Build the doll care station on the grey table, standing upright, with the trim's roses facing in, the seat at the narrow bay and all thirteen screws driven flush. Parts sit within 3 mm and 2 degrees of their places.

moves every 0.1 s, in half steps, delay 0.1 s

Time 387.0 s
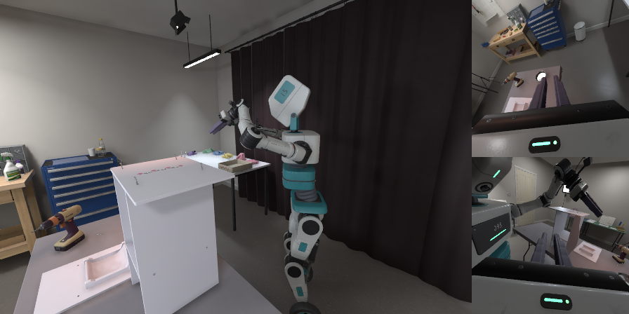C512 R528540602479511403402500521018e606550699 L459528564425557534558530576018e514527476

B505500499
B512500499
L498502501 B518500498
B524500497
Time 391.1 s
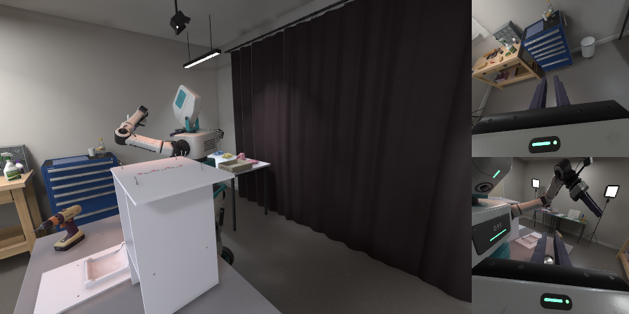C512 R360540667465511407406500535018e454550751 L287528640432557546569530566018e329527544

E530492
E561484
E593475
E620468
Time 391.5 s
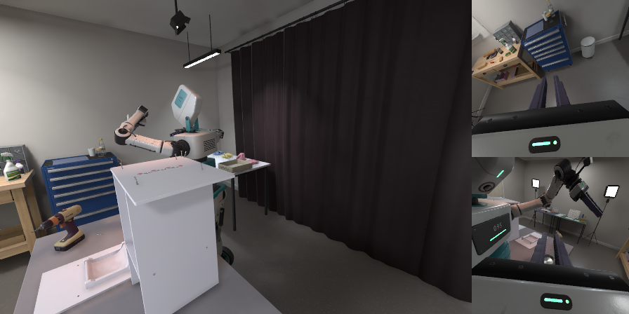C512 R360540667465511407406500535018e454550751 L287528640432557546569530566018e329527544

E639463
E647461
E643462
E628466
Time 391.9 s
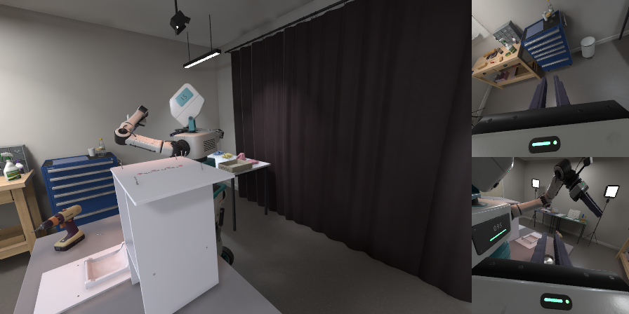C512 R360540667465511407406500535018e454550751 L287528640432557546569530566018e329527544

E602473
E568482
hold
hold
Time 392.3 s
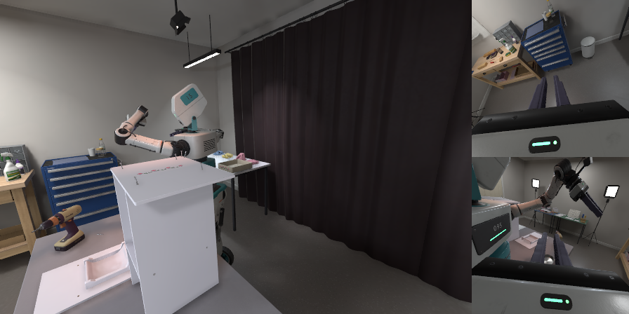C512 R360540667465511407406500535018e454550751 L287528640432557546569530566018e329527544

hold
hold
hold
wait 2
L518522513496516492540
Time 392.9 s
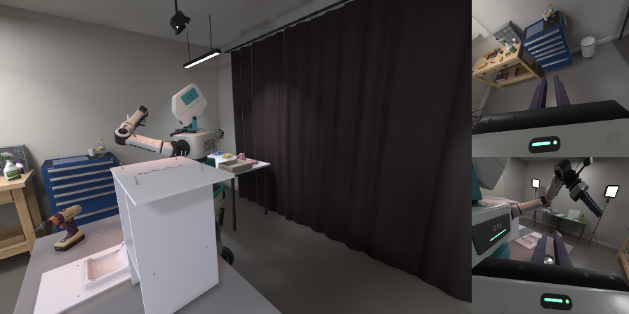C512 R360540667465511407406500535018e454550751 L287528640432557546569530566018e329527544

L538544526493536483540
L553556532493550478540
L564560535496558475540
L569556534502562477540
